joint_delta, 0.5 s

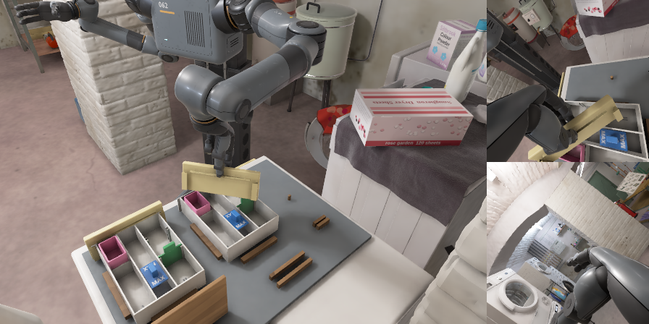R joints -34 4 66 128 -69 51 -151, 289 -493 333, 86 50 7, 50 -86 4, 96, tips 17 -13 122, 29 106 124, 6 107 125, -18 107 121. L joints 60 73 -55 69 -84 109 26, 541 386 161, 28 9 -96, 92 27 29, 8, tips 16 -33 123, 24 -58 124, 6 -58 124, -13 -42 57. Torso joints 670. Base. Camera 1037 706 646, -69 -37 -62, -47 88 0

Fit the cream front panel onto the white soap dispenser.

R500500501500501500500500 L431483553517670438901492t503474490i499514495m500512494r500501500 B500500500
